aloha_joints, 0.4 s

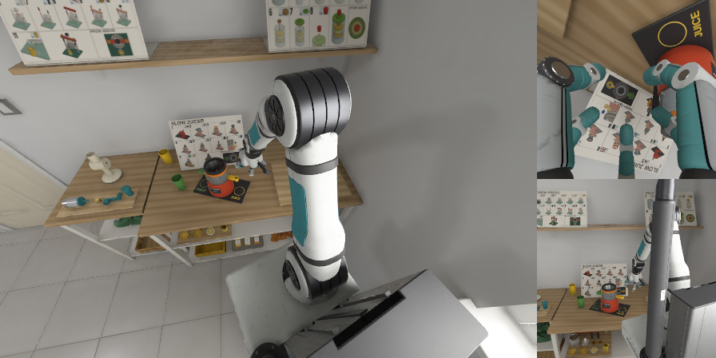R joints 5 19 122 1 11 -60, 611 -43 984, 46 -3 -89, 52 82 24, 70, tips 0 -48 147, 40 -13 147, 23 32 147, -24 33 147, -40 -13 147. Torso joints 707. Base. Camera 9 153 1647, 56 -28 -78, -45 -89 0
[0.081, 0.324, 2.135, 0.019, 0.197, -1.050, 0.44, 0.000, -0.048, 0.147, 0.040, -0.013, 0.147, 0.023, 0.032, 0.147, -0.024, 0.033, 0.147, -0.040, -0.013, 0.147, 0.707, 0.000, 0.000, 0.000]

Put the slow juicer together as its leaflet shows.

[0.133, 0.285, 2.242, -0.196, 0.046, -0.886, 0.32, 0.000, -0.039, 0.146, 0.030, -0.010, 0.146, 0.018, 0.025, 0.146, -0.018, 0.025, 0.146, -0.030, -0.010, 0.146, 0.707, 0.000, 0.000, 0.000]
